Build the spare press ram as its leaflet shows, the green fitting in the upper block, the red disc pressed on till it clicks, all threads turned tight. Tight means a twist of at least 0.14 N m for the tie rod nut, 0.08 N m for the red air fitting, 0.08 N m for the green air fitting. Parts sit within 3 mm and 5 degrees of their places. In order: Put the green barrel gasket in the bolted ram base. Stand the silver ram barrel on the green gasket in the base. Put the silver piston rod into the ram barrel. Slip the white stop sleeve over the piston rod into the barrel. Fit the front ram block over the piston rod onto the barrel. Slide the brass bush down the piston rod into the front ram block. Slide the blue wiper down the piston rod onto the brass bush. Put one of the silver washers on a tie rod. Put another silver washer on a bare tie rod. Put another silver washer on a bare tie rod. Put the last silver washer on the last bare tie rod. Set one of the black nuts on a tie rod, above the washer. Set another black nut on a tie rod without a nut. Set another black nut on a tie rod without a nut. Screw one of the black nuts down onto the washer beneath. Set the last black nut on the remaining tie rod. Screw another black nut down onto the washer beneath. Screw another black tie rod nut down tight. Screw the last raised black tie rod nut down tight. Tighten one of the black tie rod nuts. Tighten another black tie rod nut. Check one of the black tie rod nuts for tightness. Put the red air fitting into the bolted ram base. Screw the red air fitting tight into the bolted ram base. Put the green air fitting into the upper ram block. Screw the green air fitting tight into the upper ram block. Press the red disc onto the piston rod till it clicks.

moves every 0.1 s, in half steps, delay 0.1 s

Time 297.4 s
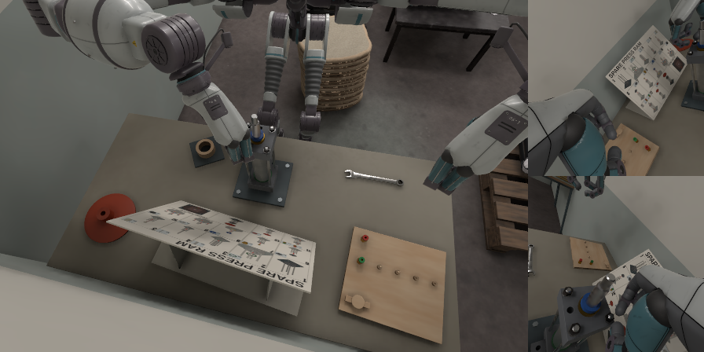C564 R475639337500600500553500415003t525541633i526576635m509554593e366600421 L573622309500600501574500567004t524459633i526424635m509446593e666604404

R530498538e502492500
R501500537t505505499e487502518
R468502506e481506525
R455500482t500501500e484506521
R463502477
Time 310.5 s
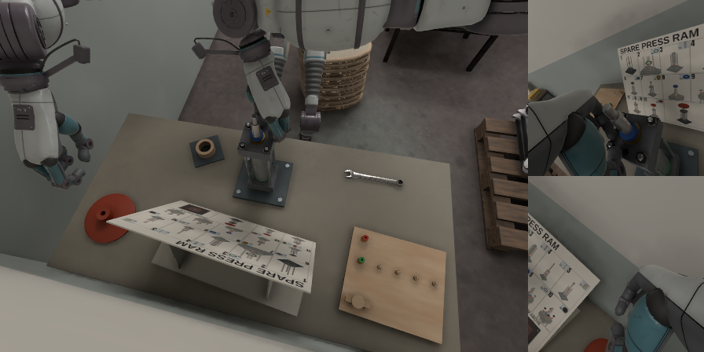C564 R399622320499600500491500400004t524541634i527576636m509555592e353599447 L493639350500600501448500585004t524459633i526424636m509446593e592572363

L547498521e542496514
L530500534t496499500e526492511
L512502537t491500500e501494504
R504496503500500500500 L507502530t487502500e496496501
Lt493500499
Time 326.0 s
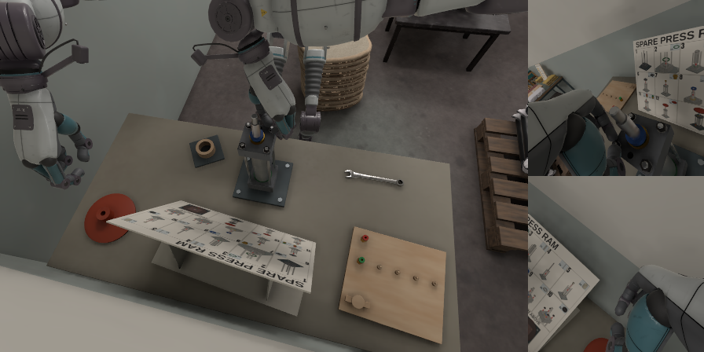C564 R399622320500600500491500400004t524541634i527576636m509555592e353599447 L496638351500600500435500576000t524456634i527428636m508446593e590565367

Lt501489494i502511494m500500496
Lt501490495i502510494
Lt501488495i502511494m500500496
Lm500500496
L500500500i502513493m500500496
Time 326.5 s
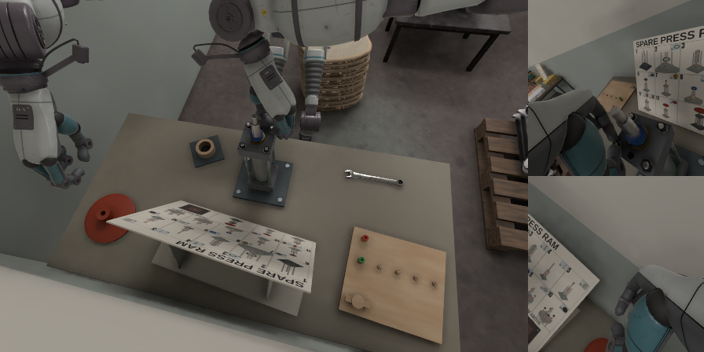C564 R399622320500600500491500400004t524541634i527576636m509555592e353599447 L496638351500600500435500576000t524456633i527429635m508446587e590565367

Lt501487494m500500497
hold
Lt502486493i503514492m500499498
hold
Lt502485492i503515491
hold
Lt502484492i503516491m500500499
hold
Lt503483491i504517490m500500498
hold
Lt503482490i504518489
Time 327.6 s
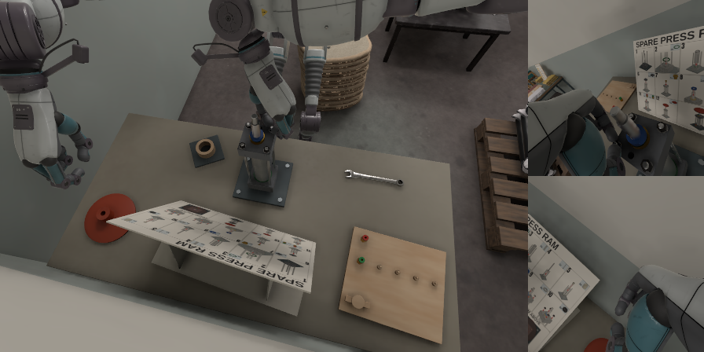C564 R399622320500600500491500400004t524541634i527576636m509555592e353599447 L496638351500600501435500576000t524456633i527429636m509445581e591565367

hold
Lt503481489i504519488m500500499
L500500500500504500500
L500500500500514500500t503480489i504520488
L500500498500526500500
L500500498500534500500
L500502498500536500500e535506506
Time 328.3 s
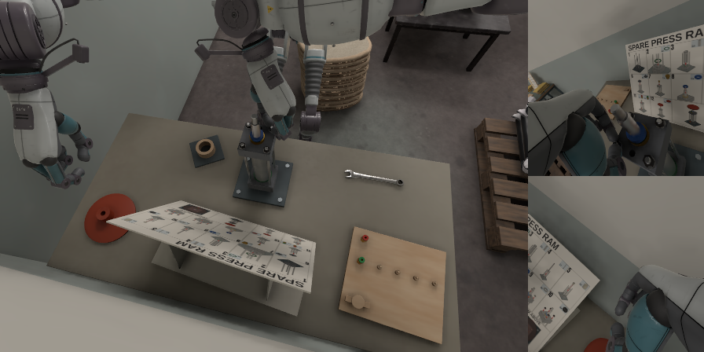C564 R399622320500600500491500400004t524541634i527576636m509555592e353599447 L497638351500600501445500583000t526456634i528429636m509445580e593566367

L498502498500536500500
L498502498500534500500
L498502498500526500500
L498502498500518500500
L498500500500494500500
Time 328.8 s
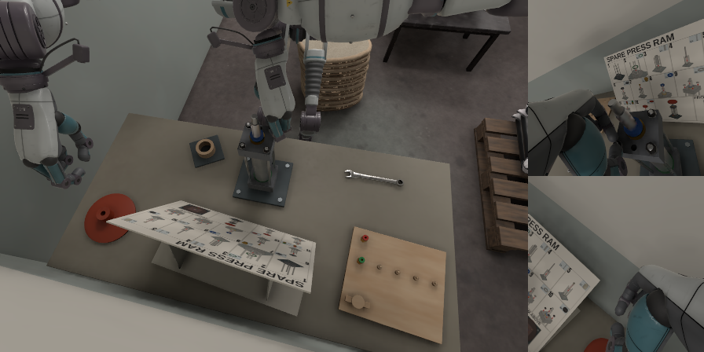C564 R399622320499600500491500400004t524541634i527576636m509555592e353599447 L497638351501600500469500595000t527456634i527429636m509445580e601568368

hold
Lt500479488i504520487m500499499
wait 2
Lt500487493i502513493
Lt500498499i500502499
L500502500500502500500t500501500i500499500
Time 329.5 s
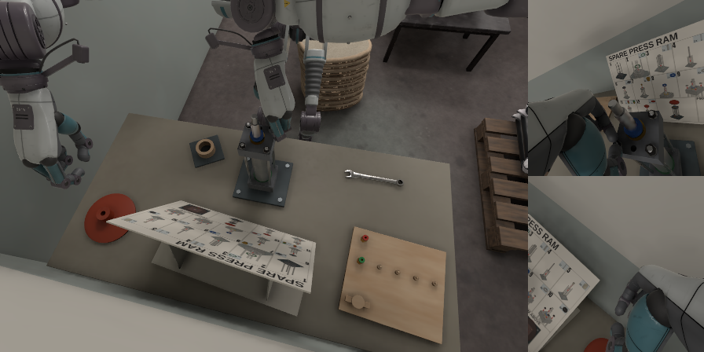C564 R399622320500600500491500400004t524541634i527576636m509555592e353599447 L497638351501600500465500594000t526456634i527429636m509444579e600568368

hold
Lt500502500i500498500
hold
Lt500504500i499495500
Li499496500
Lt500502500m500501505
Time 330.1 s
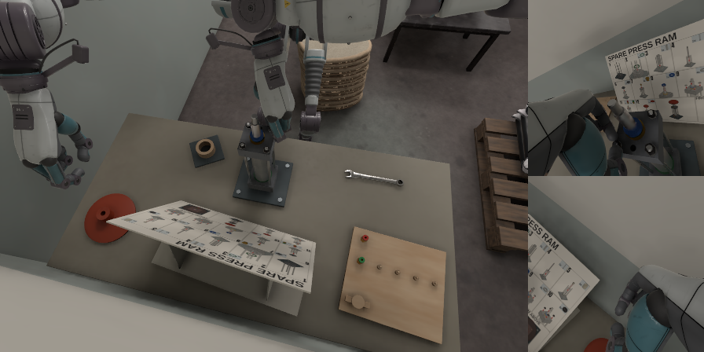C564 R399622320500600500491500400004t524541634i527576636m509555592e353599447 L497638351500600500466500594003t526459634i527426636m509444579e601568368

Lt499500500m500502509
Li500501499m500502509
Lt499499499m500500507
Lm500500505
hold
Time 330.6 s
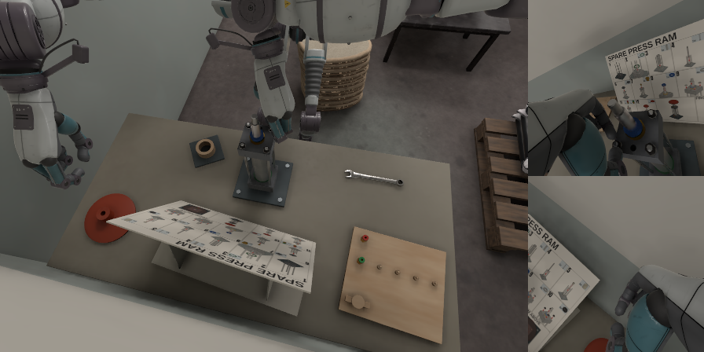C564 R399622320500600500491500400004t524541634i527576636m509555592e353599447 L497638351501600500466500594005t525460634i526424635m509446589e601568368

Lm500500502
hold
hold
L500500500500486500500m500500501
L500500500502474500500
L498500500502468500500e468486498
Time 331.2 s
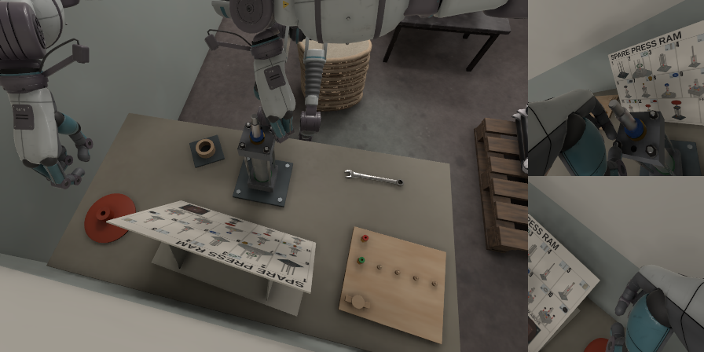C564 R399622320499600500491500400004t524541634i527576636m509555592e353599447 L497638351500600500460500591004t525459633i526424635m509446593e600568368

L498500500500470500500t499499500i500502500
L498498500498480500500t500496500i501505500
hold
Lt500496500i500505500
Lt500501500i500505500
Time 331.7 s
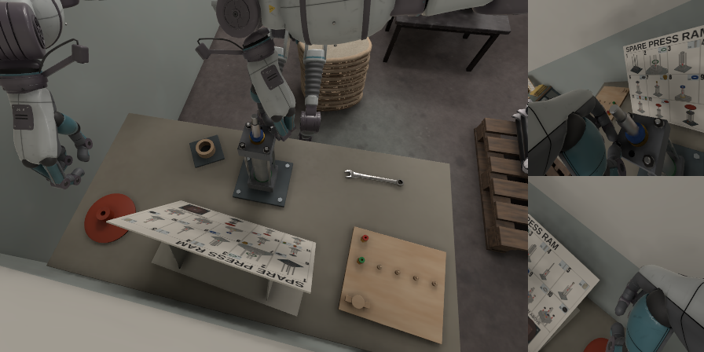C564 R399622320500600500491500400004t524541634i527576636m509555592e353599447 L496638351500600500444500583000t524457633i527429635m509446593e594566367

Lt500498499i500503499
Lt501490495i502510494m500500497
L500502502t502482490i503516489m500501496
L500502502500502500500t503479488i504518487m500501496
Lt502478488i503520487m500500496
Lm500500496
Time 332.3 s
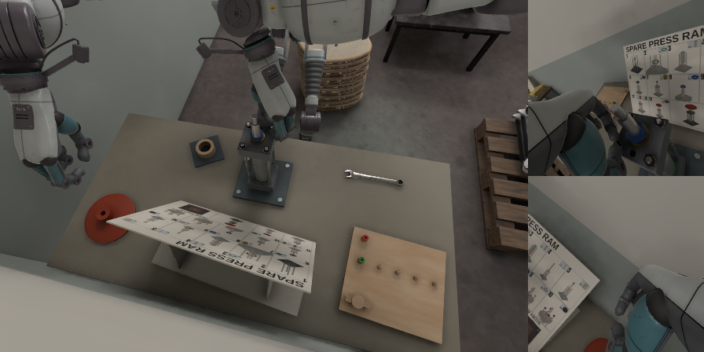C564 R399622320500600500491500400004t524541634i527576636m509555592e353599447 L497638351500600500445500583000t525457633i529430636m509447589e594566367

Lm500500496
Lt504478488m500500496
hold
L502502500500510500500m500500496
L502502500500520500500
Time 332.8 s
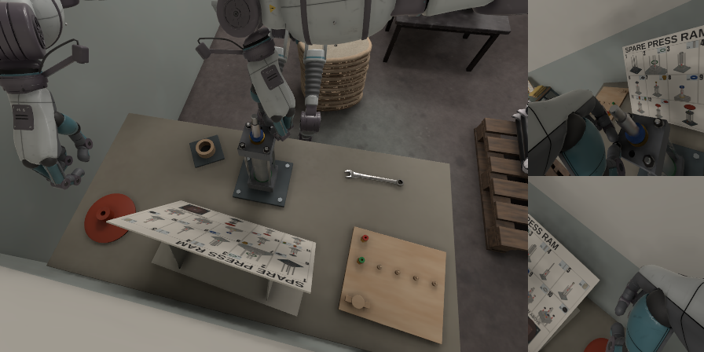C564 R399622320500600500491500400004t524541634i527576636m509555592e353599447 L496638351500600500446500584000t523457633i528429636m509446583e594566367

L502502500500526500500
L502502500502528500500m500498498
L500502500500528500500
L500502498500526500500
L500502500500518500500
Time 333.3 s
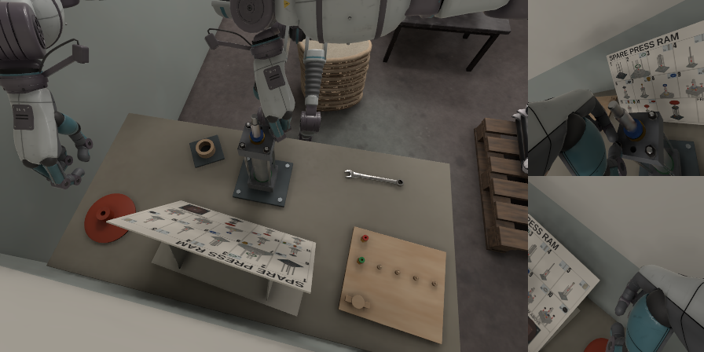C564 R399622320500600500491500400004t524541634i527576636m509555592e353599447 L496638350500600500466500594000t526457634i527429636m509445579e600569368

hold
hold
Lt501483491i504516490
Lt500494497i501506497
Lt500501500i500499500
hold
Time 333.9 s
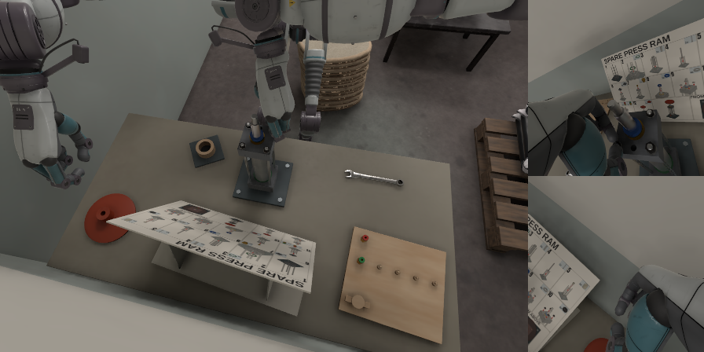C564 R399622320500600500491500400004t524541634i527576636m509555592e353599447 L496638350500600501471499596000t526457634i527429636m509444579e603570368

Lt500501500i500499500
Lt500502500i500498500
Lt500504500i499496500
Li499495500
Lt499501500m500501504
Li500499500m500501508
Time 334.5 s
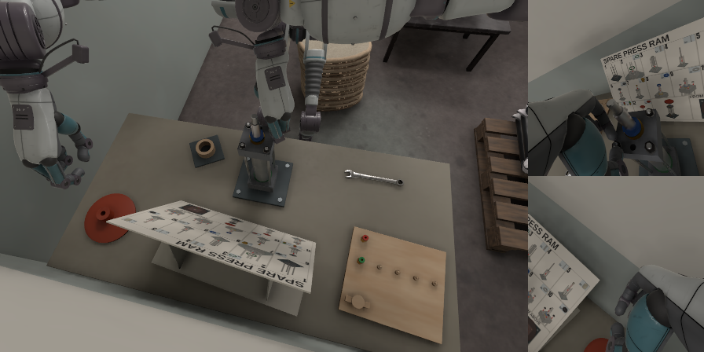C564 R399622320500600500491500400004t524541634i527576636m509555592e353599447 L496638351500600501471499596006t526461634i526424636m509445579e603570368

Lm500502509
Lt499499499i500501499m500500508
Lm500500506
Lt499499500m500499504
hold
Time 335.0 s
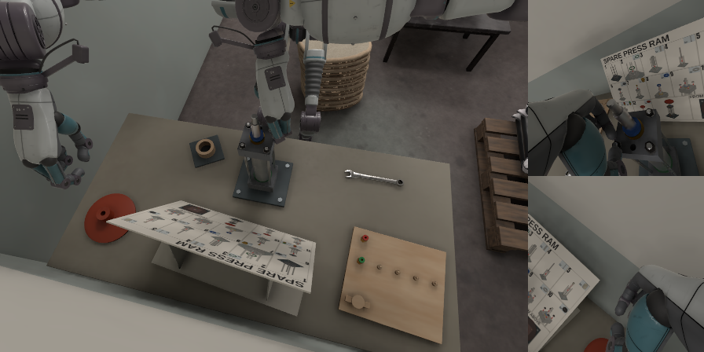C564 R399622320500600500491500400004t524541634i527576636m509555592e353599447 L496638350500600501471499596004t525460633i526424635m509446591e603570368

hold
L502482498e503486509
L505466495500502500500
L516468491500518500500
L525484484500538500500e568542506
L539494475500554500500e597576505
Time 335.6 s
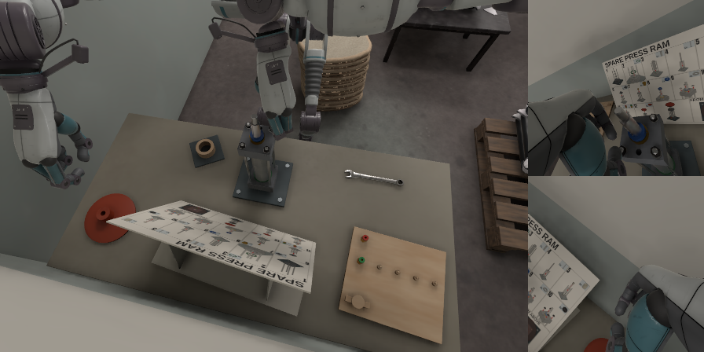C564 R399622321500600500491500400004t524541634i527576636m509555592e353599447 L497633350500600501476499597004t524459633i526424635m509446592e606568370

L546500468500562500500e609578518
L541500465500564502500e603566529
L524498468502566502500e584558528
L505496470502566502500e560552519
L489498472500566502500e533548506
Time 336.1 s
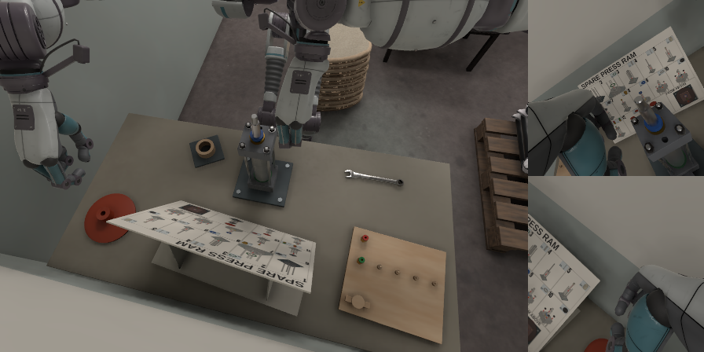C564 R399622320499600500491500400004t524541634i527576636m509555592e353599447 L507632342501600501529499596004t524459633i526424635m509446592e630585374

L471500470500566502500e509538494
L459502470500566502500e489534482
L456504476502562502500e480534476
L461510481502554502500e480534476
L472522487502534502500e485524483
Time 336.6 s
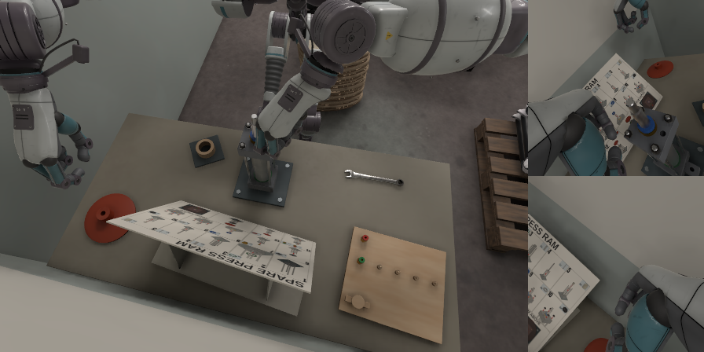C564 R399622320499600500491500400004t524541634i527576636m509555592e353599447 L499632335501600500577499564004t524459633i526424635m509446592e631594372

L483530493e492516490
L494522499500502502500e499514496
L498508500
hold
hold
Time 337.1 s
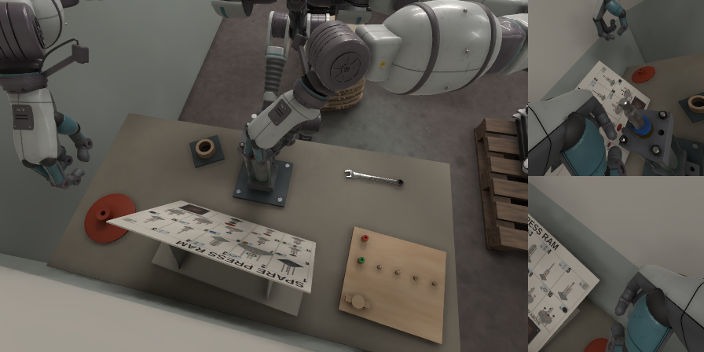C564 R399622320500600500491500400004t524541634i527576636m509555592e353599447 L495636333500600501586500552004t524459633i526424635m509446592e629598369

L495502505500478500500
L490506508500456500500
L486506512500446500500e476464496
L488508512500446500500e467460494
L492504509498446500500
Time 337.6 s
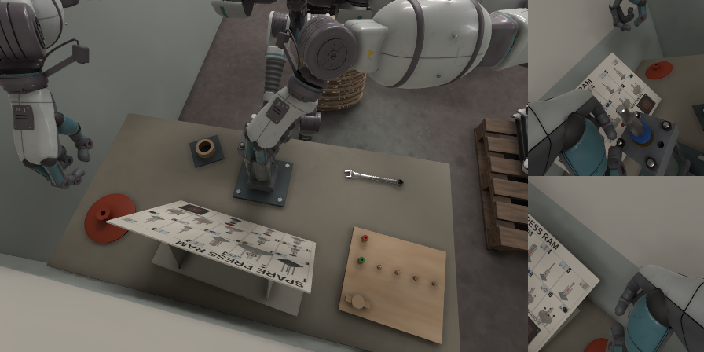C564 R399622320500600500491500400004t524541634i527576636m509555592e353599447 L494638334500600501570499571004t524459633i526424635m509446592e627595369

L497502504498448500500t500499500i500502500
L500500500500466498500t500495500i501505500
L500500500
Lt500496500i501505500
Lt500501499i500505500
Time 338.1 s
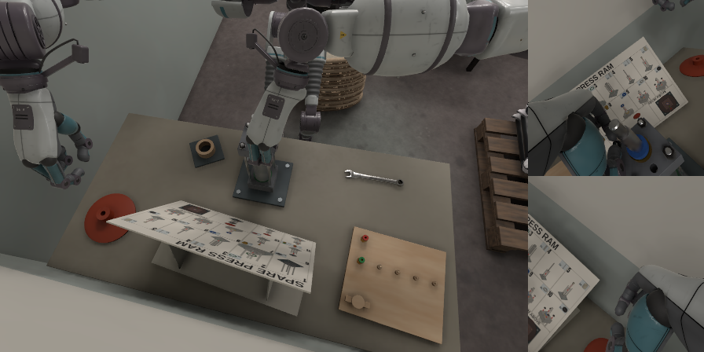C564 R399622320500600500491500400004t524541634i527576636m509555592e353599447 L493638336500600502542499591000t524457634i527428635m509446592e620589367

Lt500497498i500503498
L500502500500504500500t502489494i502510494m500500497
L500502500500516500500t503481490i504516489m500501496
L500500500500526500500t503479489i504519488e519512506
L500502500500534500500t503478488i504520487m500500496
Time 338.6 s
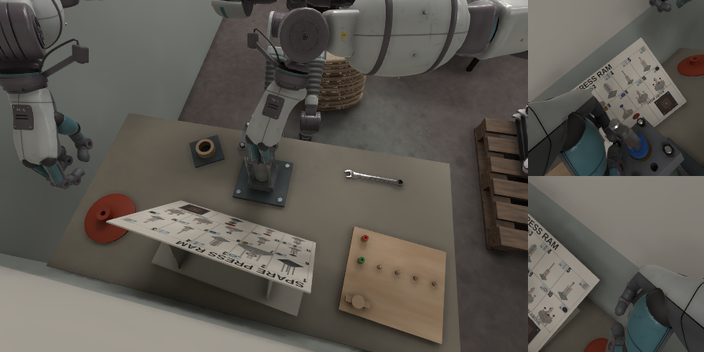C564 R399622320500600500491500400004t524541634i527576636m509555592e353599447 L493638335500600501546499589000t524456633i527429636m509446590e621589367

L498502500500536502500t502480489i504519488m500500496
L498502500500536502500t502480489m500500496
L498502500500536500500t503479488i504520487m500500496e518520503
L498502500500538500500m500500496
L498502500500538500500t502479488m500500496
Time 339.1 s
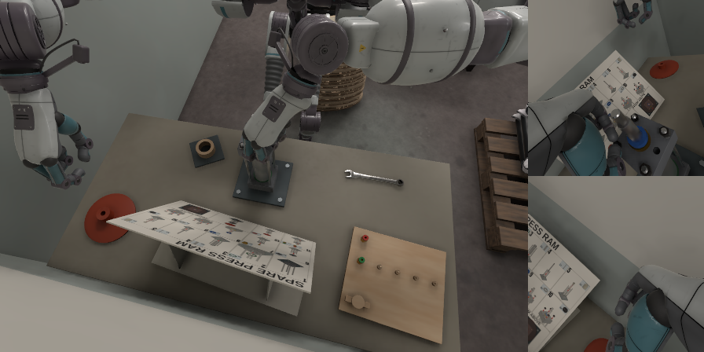C564 R399622320499600500491500400004t524541634i527576636m509555592e353599447 L493638335500600501571499570000t525456634i527429636m509446584e626594368

L498502500502536500500
L496502499502536500500m500499498e503518496
L496502499500536502500
L498502500500538502500
L498504500500538500500
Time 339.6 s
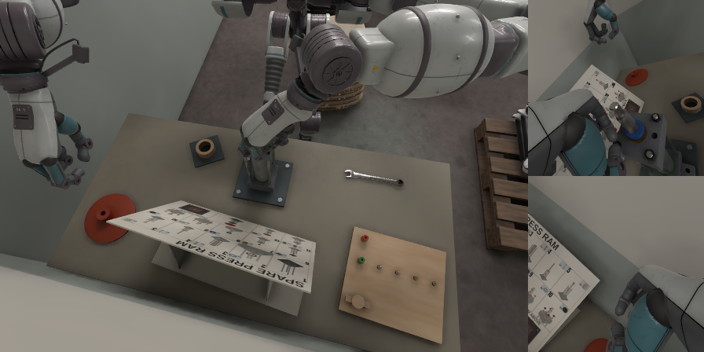C564 R399622320499600500491500400004t524541634i527576636m509555592e353599447 L492638335500600501590500543000t525456634i527429636m509445579e627599368

L496504501500536500500
L496504501500536500500e488518490
L498504502500538500500
L498504502500538498500
L498504502502536498500
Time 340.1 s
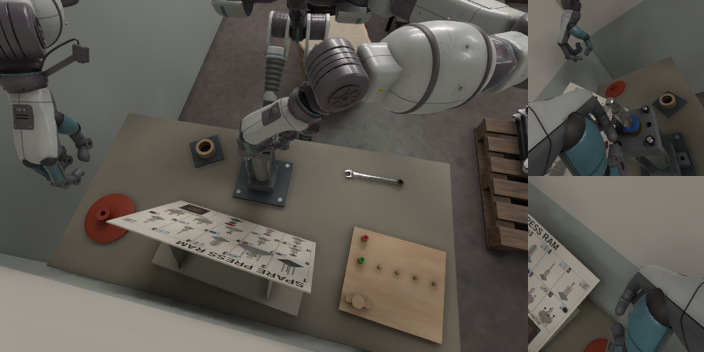C564 R399622320499600500491500400004t524541634i527576636m509555592e353599447 L492638335499600500599501512000t526456634i527429636m509445579e625605365

L498504502502522500500
L498504502500510500500
hold
hold
L500500500500500500500
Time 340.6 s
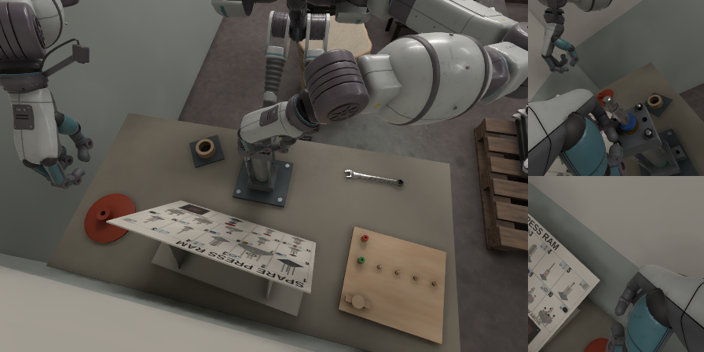C564 R399622320499600500491500400004t524541634i527576636m509555592e353599447 L492638335499600501600501495000t526456634i527429636m509445579e622608363

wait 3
Lt499482490i504518489m500499499
L498502502t500492496i502508496
L500504502500502498500t500501500i500499500m500501500
L499504504m500501501
Lt500501500
Lt500501500i499498500
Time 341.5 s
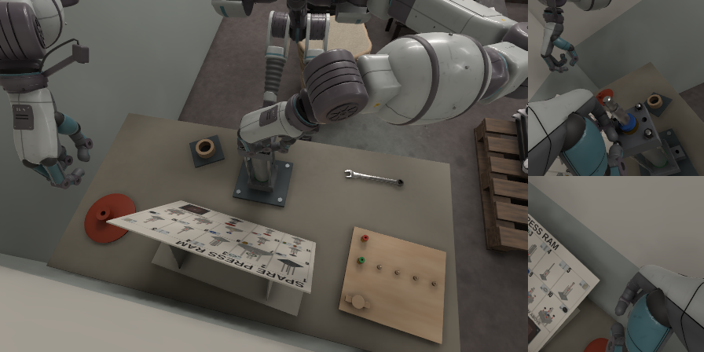C564 R399622320500600500491500400004t524541634i527576636m509555592e353599447 L492638335500600501600500495000t526457634i527428636m509445579e622608363

Lt500503500i499497500
Lt500505500i499496500
Lt500504500
Lt499500500m500501506
Lm500501509
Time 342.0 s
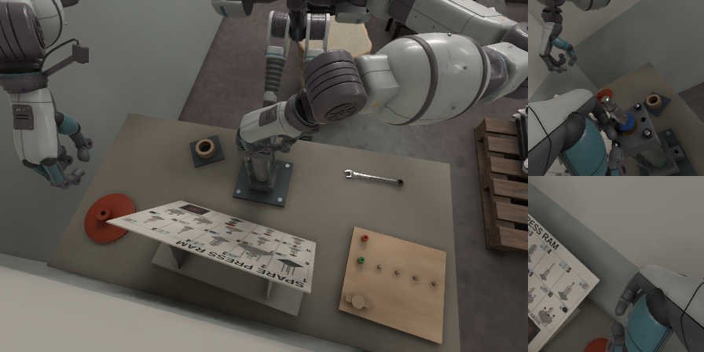C564 R399622320500600500491500400004t524541634i527576636m509555592e353599447 L492638335500600501600500495007t526462634i526424636m509445579e622608363

Lt499498499i500500499m500501509
Lm500499507
hold
Lt499499500
Lm500500501
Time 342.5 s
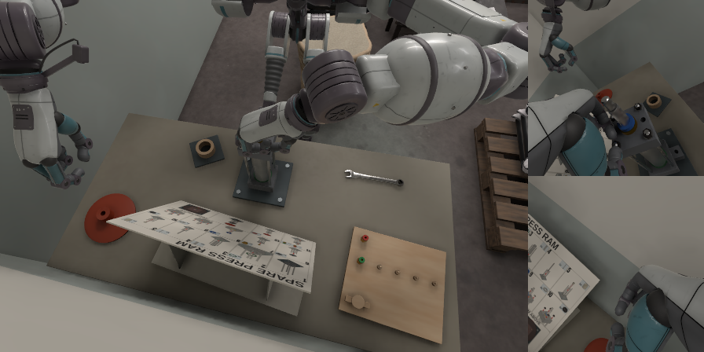C564 R399622320500600500491500400004t524541634i527576636m509555592e353599447 L492638335500600501600500495005t525460633i526424635m509446591e622608363

Lm500500501
hold
L500486500
L500466500
L501444504500488500500
L503432509500474500500e508450514
L504420513500460500500e516432523
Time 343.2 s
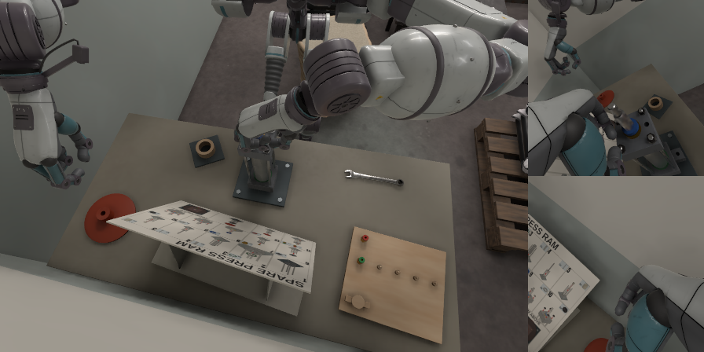C564 R399622320500600500491500400004t524541634i527576636m509555592e353599447 L492632335500600501600500498004t524459633i526424635m509446592e622605363

L505412517500448500500
L507420519500440500500
L507434519500436500500
L507446518500436500500
L507450519498436500500e495448517
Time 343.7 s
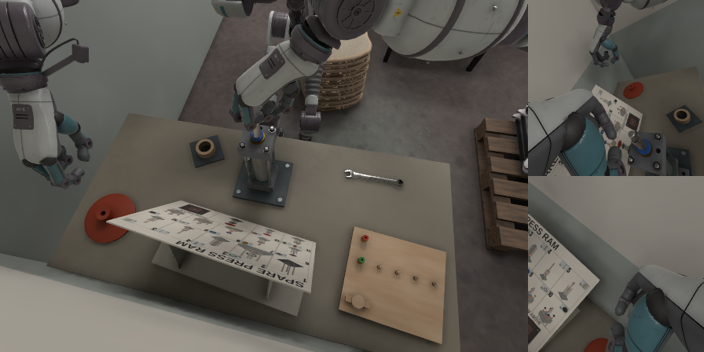C564 R399622320500600500491500400004t524541634i527576636m509555592e353599447 L493612340500600502590499543004t524459633i526424635m509446592e625588370

L507466519498436500500e485466505
L507482519498434500500e475482493
L505496517500434498500e470466499
L505502517500436498500e469440513
L507516519498436498500
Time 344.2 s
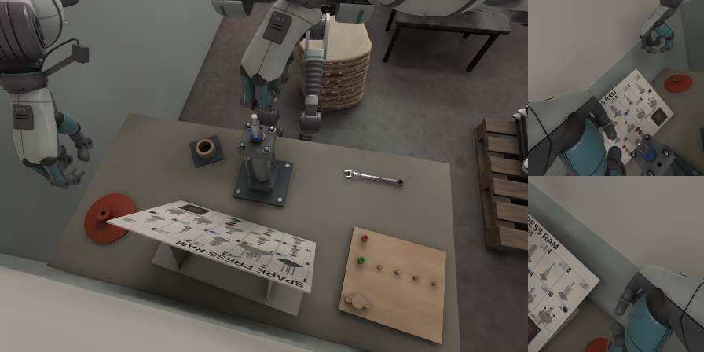C564 R399622320499600500491500400004t524541634i527576636m509555592e353599447 L495605344499600502551499586004t524459633i526424635m509446592e621578372

L506536523498434498500
L506558521500434498500
L507572518501436496500e445476488
L507578518501436496500e440478485
L507578519500436498500e436484482
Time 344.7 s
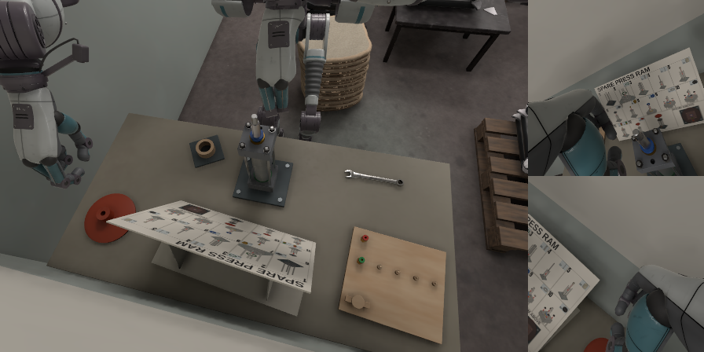C564 R399622320500600500491500400004t524541634i527576636m509555592e353599447 L497615349499600501495499600004t524459633i526424635m509446592e612568372

L505574519500440498500
L505570517501448496500
L502560511501466496500
L501550504
L502532502
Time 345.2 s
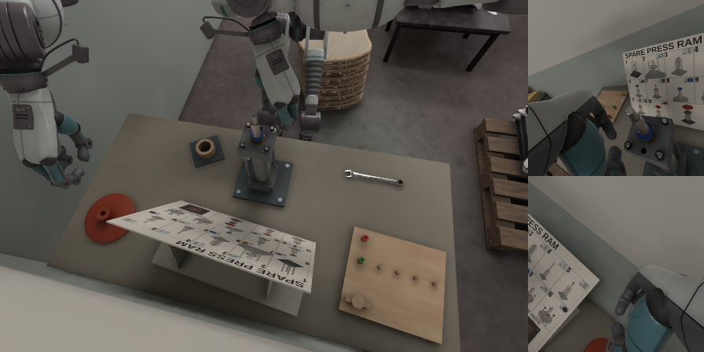C564 R399622320500600500491500400004t524541634i527576636m509555592e353599447 L498633353499600500449499586004t524459633i526424635m509446592e598567367

hold
hold
hold
Re501510496 L490506488502496500500
L484512479502492500500t500499500i500501500
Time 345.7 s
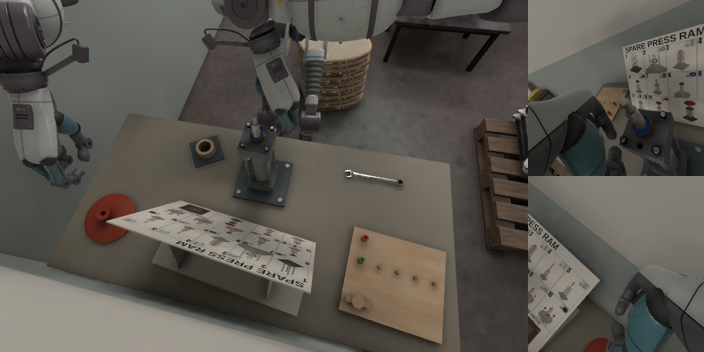C564 R399622320500600500491500400004t524541634i527576636m509555592e353599447 L499637354500600501448500586004t524459633i526424635m509446592e597569366

L487512483500492500500t500495500i500505500
L493502493
L500500500500500500500t500496500i501505500
Lt501502500i501505500
Lt501498498i501504498
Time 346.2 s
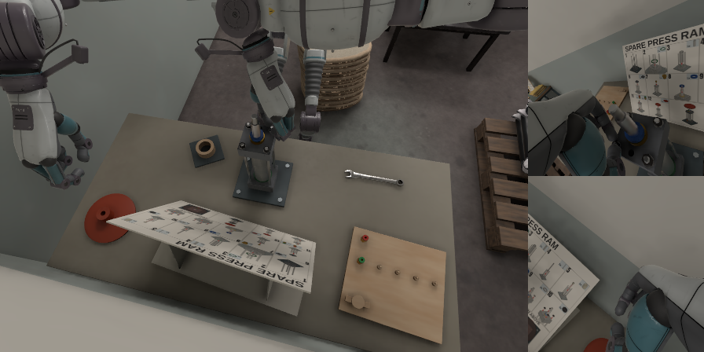C564 R399622320500600500491500400004t524541634i527576636m509555592e353600446 L496638351500600501445499583000t524456634i527428636m509446592e594571365

Lt502489494i502510494m500500497
Lt502481490i503516490m500501496
Lt503479489i504518488m500500496
Lt503478488i504520487m500500496
L500502500500502500500m500500496
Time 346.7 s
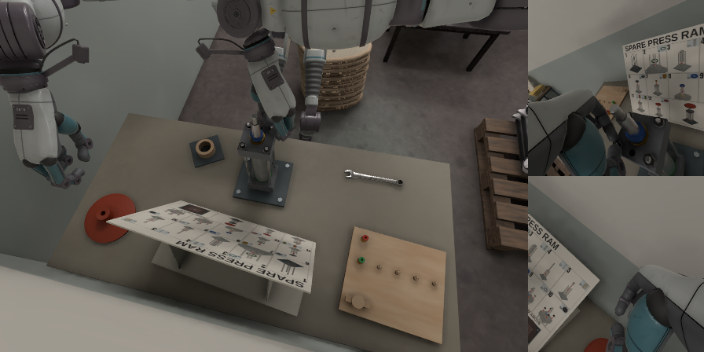C564 R399622320500600500491500400004t524541634i527576636m509555592e353600446 L496638351500600501445499583000t524456633i527429636m509446589e594571365

Lm500500496
Lm500500496
hold
L500502500500508500500m500500496
L500502500500518500500
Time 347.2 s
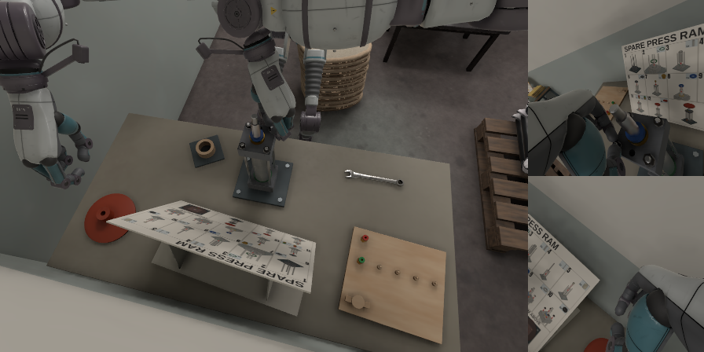C564 R399622320500600500491500400004t524541634i527576636m509555592e353600446 L496638351500600501446499584000t524456633i527429636m509446583e595571365

L500502500500524500500
L500502498500526500500m500499498
L500502498500526500500
L498502498500526500500
L498502498500526500500e525504507
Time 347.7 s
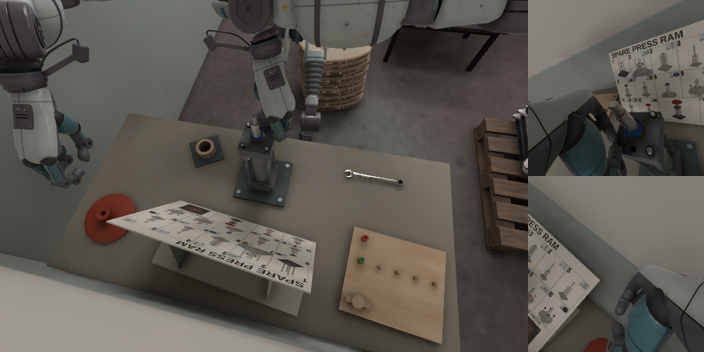C564 R399622321500600500491500400004t524541634i527576636m509555592e353600446 L497638351500600501463499593000t526456634i527429636m509445579e600573365

L498502498500524500500
L498502498500518500500
L498502498500514500500
L498500498500500500500
hold
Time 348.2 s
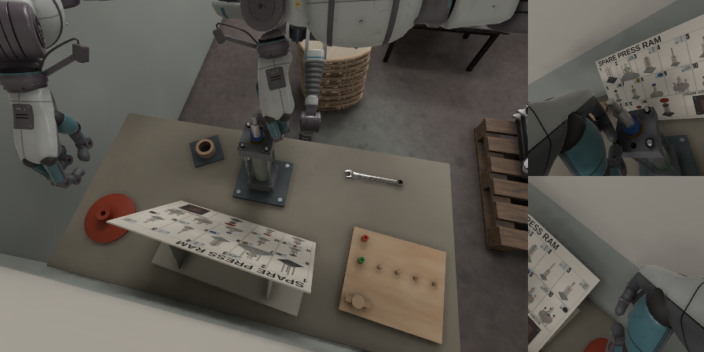C564 R399622321500600500491500400004t524541634i527576636m509555592e353600446 L497638351500600501479499598000t526456634i527429636m509445578e605575366

hold
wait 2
Lt501479488i504519488
Lt500490495i502510495
Lt500501500i500501500
Li500499500
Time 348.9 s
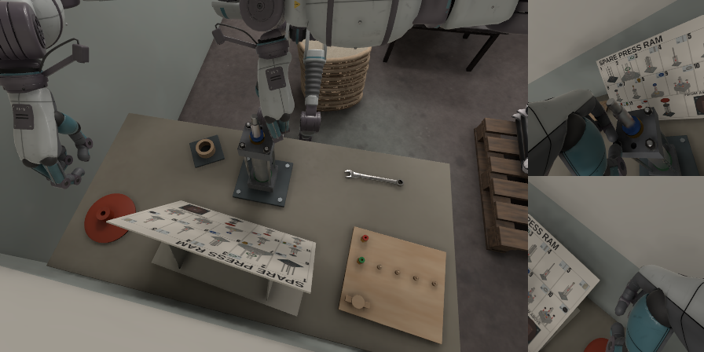C564 R399622320499600500491500400004t524541634i527576636m509555592e353600446 L497638351500600502477499597000t526456634i527429636m509445578e605575366

L500502500t500501500
Lt500501500i499498500
Lt500502500i499497500
L500500500t500504500i499496500
Lt500502500m500501504
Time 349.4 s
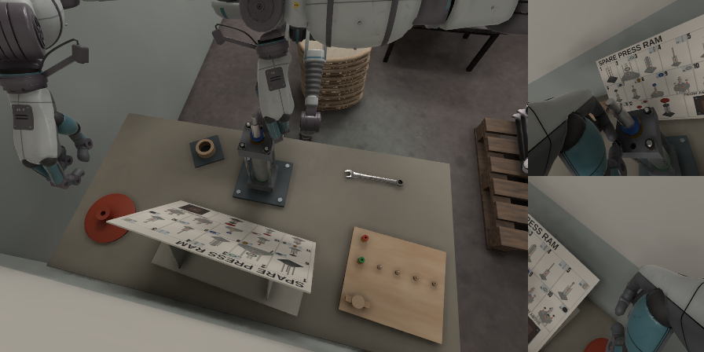C564 R399622320500600500491500400004t524541634i527576636m509555592e353600446 L497638350500600501478499597002t525458634i527427636m509445578e605575366

Lt499501500i500498500m500500507
Lm500500507
Lt499499499m500500508
Lm500500507
Lm500500506
